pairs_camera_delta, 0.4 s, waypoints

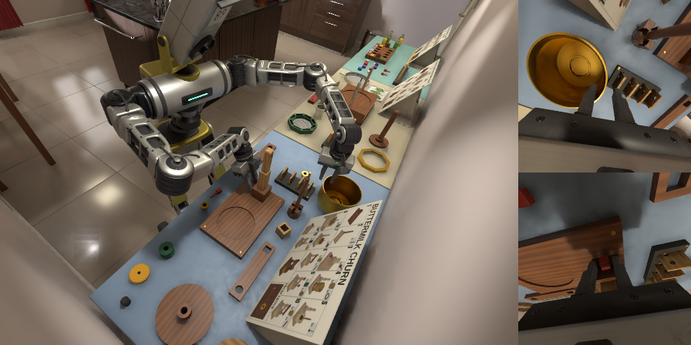R -24 43 953, 23 80 56, 56 -57 60, 29. L 250 20 918, -12 65 75, -94 -32 13, 30. Base. Camera 1581, 12 -66 -74

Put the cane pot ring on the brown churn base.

R: position x=-3 y=-14 z=-8 rotation rx=-0.3 ry=+0.4 rz=-0.4 | L: position x=+0 y=+0 z=+0 rotation rx=+0.0 ry=+0.1 rz=-0.1 | base forward=+0 left=+0 turn_left=+0.0
